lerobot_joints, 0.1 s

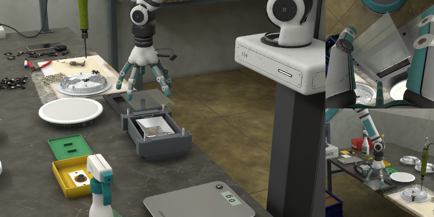R joints 51 34 118 0 28 -46, 349 -353 66, 0 0 -100, 100 -7 0, 158, tips 0 -90 147, 113 -37 129, 53 73 147, -53 73 147, -112 -36 129. Torso joints 677. Camera 1080 1187 716, -42 -82 -39, -89 46 0
{"j1.pos": 50.6, "j2.pos": 34.0, "j3.pos": 117.7, "j4.pos": -0.3, "j5.pos": 28.5, "j6.pos": -46.1, "grip.pos": 100, "thumb_x.pos": 0.0, "thumb_y.pos": -90.0, "thumb_z.pos": 146.7, "index_x.pos": 112.5, "index_y.pos": -36.7, "index_z.pos": 129.3, "middle_x.pos": 52.8, "middle_y.pos": 73.2, "middle_z.pos": 146.8, "ring_x.pos": -52.8, "ring_y.pos": 73.2, "ring_z.pos": 146.8, "little_x.pos": -112.4, "little_y.pos": -36.4, "little_z.pos": 128.9, "t1.pos": 677.0}

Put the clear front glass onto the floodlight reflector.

{"j1.pos": 50.6, "j2.pos": 34.6, "j3.pos": 117.5, "j4.pos": -0.3, "j5.pos": 28.0, "j6.pos": -46.1, "grip.pos": 100, "thumb_x.pos": 0.0, "thumb_y.pos": -90.0, "thumb_z.pos": 146.8, "index_x.pos": 111.9, "index_y.pos": -36.2, "index_z.pos": 130.1, "middle_x.pos": 52.7, "middle_y.pos": 73.2, "middle_z.pos": 146.9, "ring_x.pos": -52.7, "ring_y.pos": 73.1, "ring_z.pos": 146.9, "little_x.pos": -112.5, "little_y.pos": -36.4, "little_z.pos": 128.9, "t1.pos": 676.9}
